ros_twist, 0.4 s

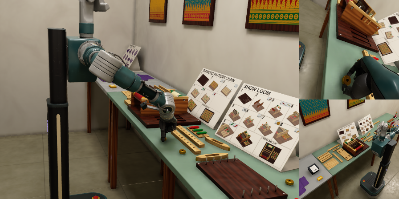R 359 -362 818, 0 0 -100, 51 86 0, 13, tips 15 27 124, 15 66 125, 7 43 74, -10 40 66, -21 39 59. Base. Camera -182 -1612 1348, 33 91 -25, 94 -33 5

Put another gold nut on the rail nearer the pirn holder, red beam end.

twist: {linear: {x: 0.000, y: 0.002, z: 0.028}, angular: {x: 0.00, y: 0.00, z: 0.00}}
gripper: {position: 0.000}
thumb: {thumb_x: 0.003, thumb_y: 0.020, thumb_z: -0.004}
index: {index_x: 0.002, index_y: -0.018, index_z: -0.002}
middle: {middle_x: 0.000, middle_y: 0.000, middle_z: -0.012}
ring: {ring_x: 0.000, ring_y: 0.000, ring_z: -0.011}
little: {little_x: 0.002, little_y: 0.000, little_z: -0.008}
cmd_vel: {linear: {x: 0.000, y: 0.000}, angular: {z: 0.000}}
